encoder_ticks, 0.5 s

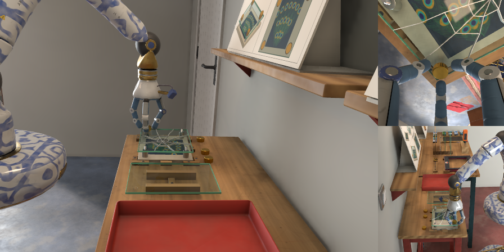R joints -57 30 -31 108 21 48 168, 434 234 52, 0 0 -100, -89 -45 0, 37, tips 0 -26 147, 23 13 146, -23 13 146. Torso joints 498. Base. Camera 462 -717 342, 11 95 -29, 99 -10 6
1403,2389,1693,3272,2282,2594,3964,37,0,-26,147,23,13,146,-23,13,146,498,0,0,2048

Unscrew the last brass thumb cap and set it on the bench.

1398,2392,1685,3270,2286,2597,3957,27,0,-20,147,19,11,146,-19,11,146,498,0,0,2048
